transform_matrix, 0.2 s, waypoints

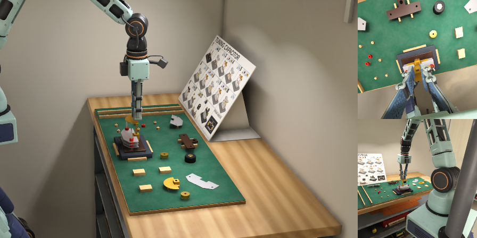R 465 -164 142, 0 0 -100, -22 -97 0, 17. Base. Camera -244 -1776 851, 44 81 -38, 89 -46 3
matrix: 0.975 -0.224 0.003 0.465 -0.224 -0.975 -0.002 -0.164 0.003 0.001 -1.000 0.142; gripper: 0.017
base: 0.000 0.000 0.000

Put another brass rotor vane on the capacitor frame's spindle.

matrix: 0.974 -0.225 0.002 0.465 -0.225 -0.974 -0.002 -0.164 0.002 0.001 -1.000 0.140; gripper: 0.014
